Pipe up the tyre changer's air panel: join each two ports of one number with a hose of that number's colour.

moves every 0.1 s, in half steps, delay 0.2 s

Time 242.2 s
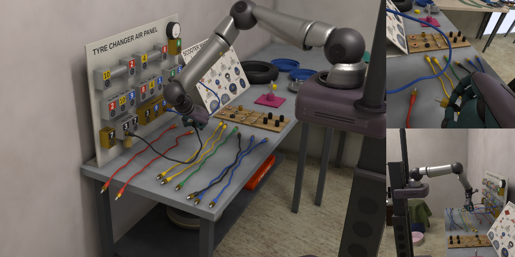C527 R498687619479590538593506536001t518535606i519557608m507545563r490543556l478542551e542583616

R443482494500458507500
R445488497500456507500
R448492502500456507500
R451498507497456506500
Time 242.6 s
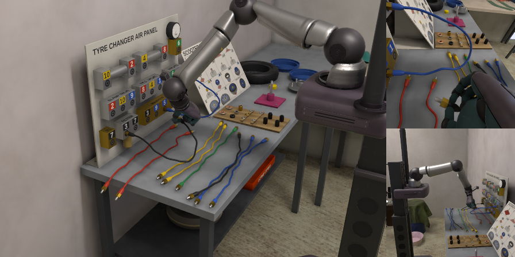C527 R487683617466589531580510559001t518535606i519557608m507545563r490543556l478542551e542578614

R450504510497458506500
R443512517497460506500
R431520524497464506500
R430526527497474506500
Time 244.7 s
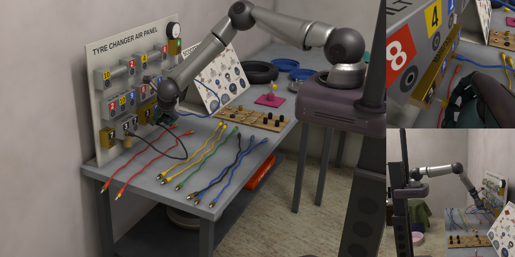C527 R463689623450586511548518586001t518535606i519557608m507545563r490543556l478542551e541583614

R494494506
R494490506
R495486507
R492488509
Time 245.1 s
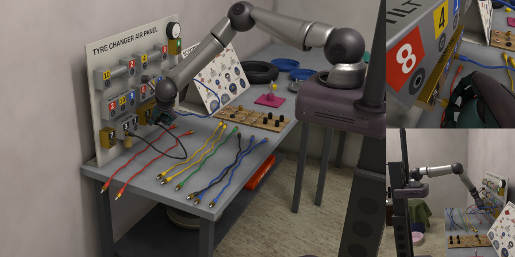C527 R462689624450586510548518586001t518535606i519557608m507545563r490543556l478542551e540584613

R487490510
R484492512
R483492510
R479490512
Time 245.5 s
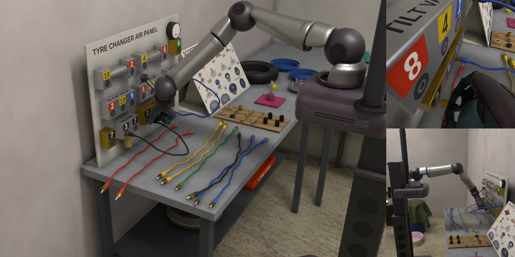C527 R461688625450586510548518586001t517535606i518558608m507545563r490543556l478542551e540584613

R477490513
R476490511
R480492509
R491494505
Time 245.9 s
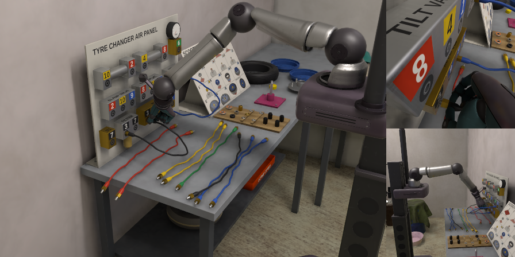C527 R460688625451586510549518586001t517535606i518558608m507545563r490543556l478542551e540585613

R499494503
R504494500
R508496498
hold
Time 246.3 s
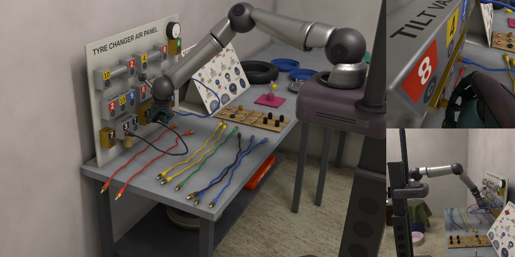C527 R460687625450586511549518585001t517535606i518558608m507545563r490543556l478542551e540585613

hold
hold
Rt501512493i502489493
Rt501504498i501496498
Rt500499500i500501500
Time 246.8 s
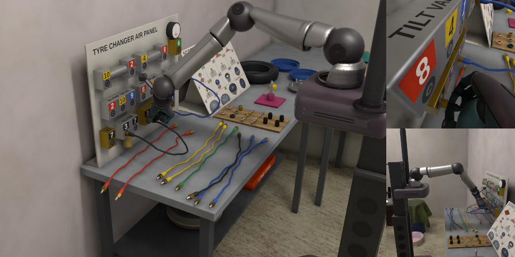C527 R460687625450586511548518586001t518535607i518558608m507545563r490543556l478542551e540584613

Rt500496501i500503500
Rt499495501i499505500
Rt499493500i499507499m500499505r500500503l500498504
Rt499496499m500498507r500499504l500499503
R503498501t500499499i500503500m500498508r500498507l501498506
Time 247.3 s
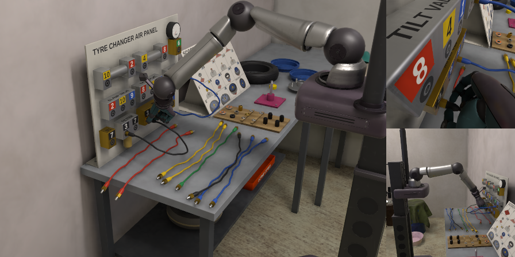C527 R460687625450586511548518586006t518532608i518561608m507545563r490543556l478542551e540583613

Rm500500506r500499504l500499503
Rr500500504l500500503
Ri500499500m500501502r500500502l500500502
Rr500500502
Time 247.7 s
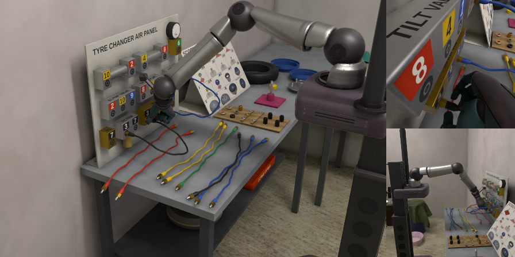C527 R460687625450586511548518586011t517528607i518566608m507543572r490541562l478540556e540583613

R504498500m500500501r500500502
R515492494499496498500r500500502l501500501e508494509
R527482487499492498500r500499501e516478516
R543470470499482498500r500499501e523458519
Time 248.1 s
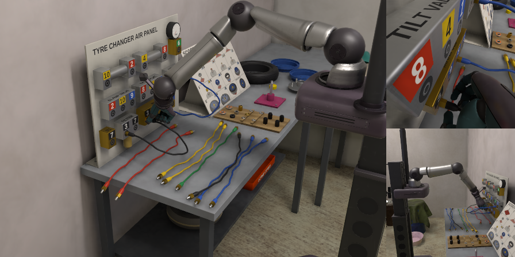C527 R461687625450586510548518586011t517528607i518565608m507544574r490541565l478540558e540583613

R554464457502472499500l500499501e529440518
R555462447503464501500e531434514
R550466443504458500500e528440509
R541470439505456501500e524450505
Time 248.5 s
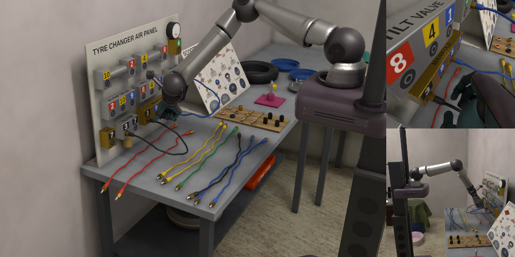C527 R467682619450586505538517591011t517529607i518565608m507544574r490540566l479539559e544577616

R535476436505454501500
R532480435504454502500
R531482434504454502500
R530486432504454502500
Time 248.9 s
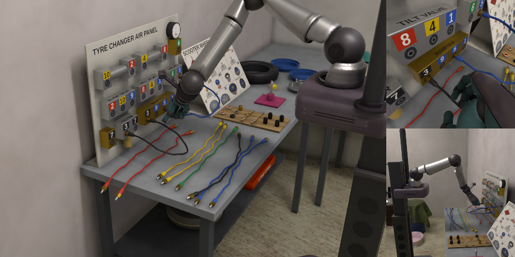C527 R474678608450586494512514598011t517529607i518565608m507544574r490540566l479539560e548567617

R530488427504454502500
R531492426504454502500
R534496423504454502500
R539502420504456502500
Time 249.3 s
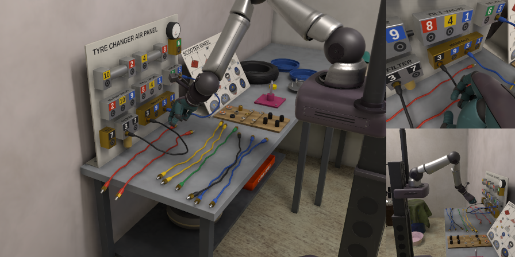C527 R479675596452586482485512598011t517529607i518565608m507544574r490540566l479539560e551562617

R540508417505456501500e496508500
R546514416505456501500
R549520414507454500500
R553528412507454500500
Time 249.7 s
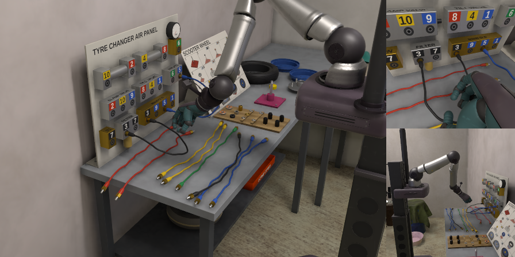C527 R485676583456586474462509592011t517529607i518565608m507544574r490540566l479539560e551561616

R552532410509454499500
R548540407509456499500
R544544408509456499500
R538552406508456498500e456558468
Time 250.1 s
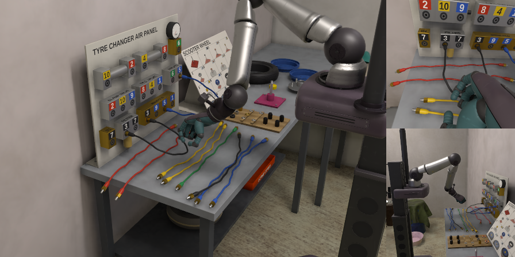C527 R495681566466588466436504576011t517529607i518565608m507544574r490540566l479539560e547565614

R535556408508454498500
R527562415508456498500
R520564423506458499500
R510560441504464500500
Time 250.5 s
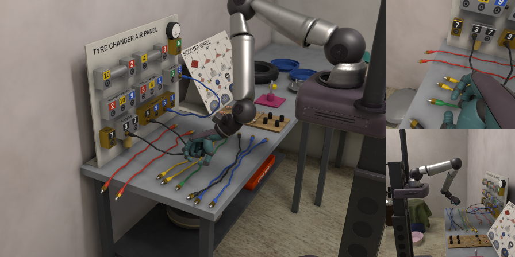C527 R501690549477590463418502557011t517529607i518565608m507544574r490540566l479539560e539574609

R505550460503472501500
R502530480
R502514492500492500500
hold
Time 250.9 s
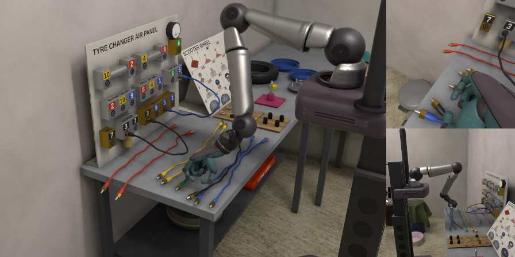C527 R503701539485591462408500538011t517529607i518565608m507544574r490540566l479539560e534583603

hold
hold
Ri502495502
hold
Ri502495502
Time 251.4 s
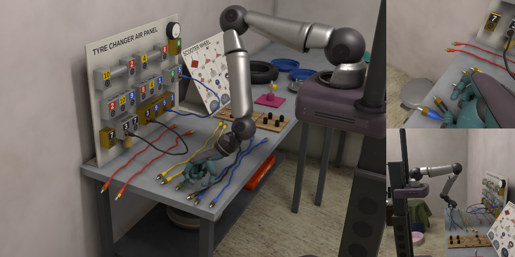C527 R503702539486591461407501536011t517529607i518565608m507544574r490540566l479539560e533585602

Ri502495501
Ri501495501
Ri501497502
Ri500500502
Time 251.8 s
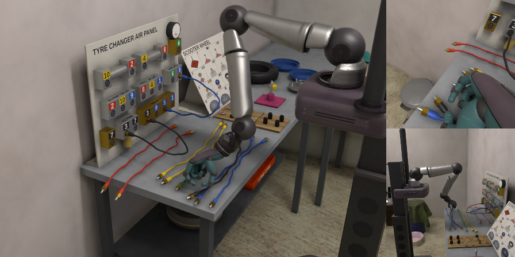C527 R503702539486591461407501537008t517529607i520559611m507544574r490540566l479539560e533585602

R503498501i500502503
Ri500502503
Ri500502503
Ri500502503
Ri500503503
Ri500503503
R503498498i500503503
R510496490i500503502
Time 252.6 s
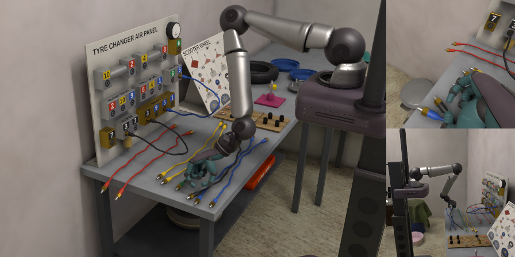C527 R503702539486591461407501537009t517529607i521561618m507544574r490540566l479539560e533585602

R516496477503502501500i500504502
R526500464504504500500i500504502
R531508457506504499500i500503502
R528518465i500503502
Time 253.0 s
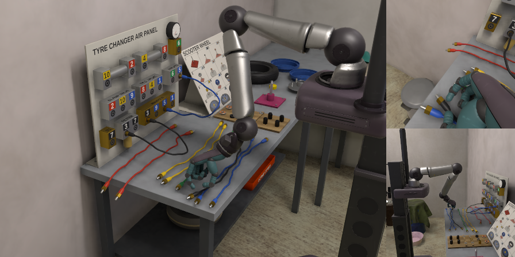C527 R504701537485591462407500537011t517529607i521565620m507544574r490540566l479539560e532585601

R521522476504502500500i500503502
R520518486i500503502
R524508489i500503502
R530502487i500503502
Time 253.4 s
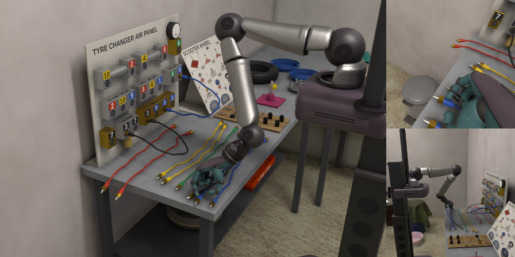C527 R508705531485593465408500539013t518528607i521570624m507544574r490540566l479539560e529589594

R532502488i500503502
R523504491i500503501
R514504496i499503501
Ri498501500
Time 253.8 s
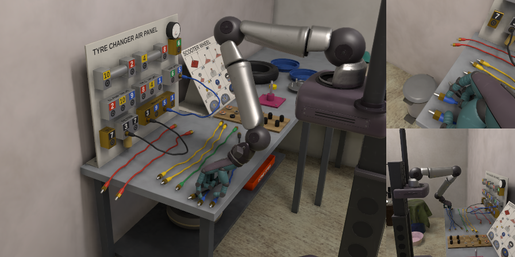C527 R512705529484593466408499539015t518528607i521574626m507544574r490540566l479539560e528592592

Ri498499500
Ri498497499
hold
Ri498500500
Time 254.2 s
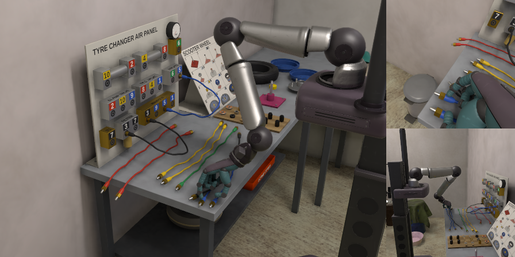C527 R513705528484593466408499539016t517529607i521576626m507544574r490540566l479539560e528592591

R502500503499502498500t500502499i495512500
R497492506499506498500t501505498i496507500m500500499r500501498l500501499
R491488512499514498500t500504498m500500498l500501498
R486484515498522501500t500503499i499498500m500500497r500500497e503498510
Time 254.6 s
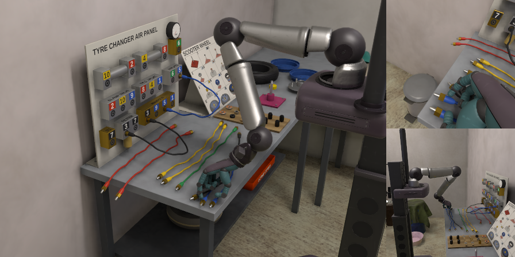C527 R513705529484593466408499540018t518529606i517581626m507544574r490540566l479539560e528592592

R484486521498528501500t499496501i499504495m500500501r500500501l501500501e504504511
R481488523498534501500i500496482e504512511
R478490526498538501500r500500502
R478494526498540501500i501493489
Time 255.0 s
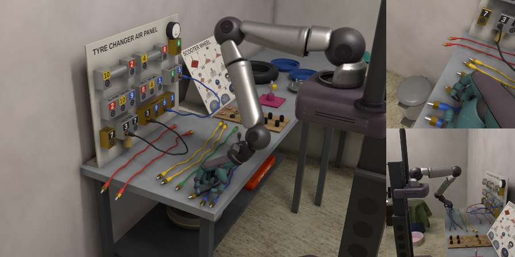C527 R510703531480592467414500551017t517531606i515582622m507543573r490540565l479539559e528592593

R480496525498538501500i501491497
R483496522498534501500t500499500i501493500
R485496518499528503500t501504498i501494498m500500498r500500498l500500499
R489498513499522503500t501500500i500495500m499500500r499500500l500499500
